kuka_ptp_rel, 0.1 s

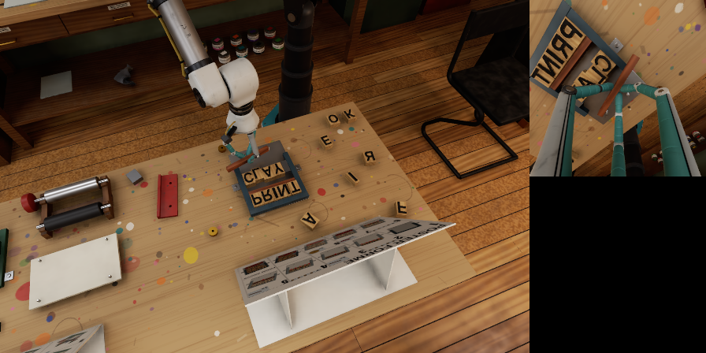R joints 35 121 -83 106 -71 43 2, 177 -617 56, 0 0 -100, -92 39 0, 12, tips 0 -15 199, 8 7 198, -8 7 198. Torso joints 429. Base. Camera 559 -1060 839, -32 44 -84, 83 55 -3

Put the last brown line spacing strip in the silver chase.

PTP_REL {A1 -0.30, A2 -0.27, A3 0.42, A4 0.26, A5 -0.21, A6 0.01, A7 2.07}
GRIP(9.9)
SET_index({index_x -0.1, index_y 0.9, index_z 0.9})
SET_middle({middle_x -1.7, middle_y 0.1, middle_z 0.9})
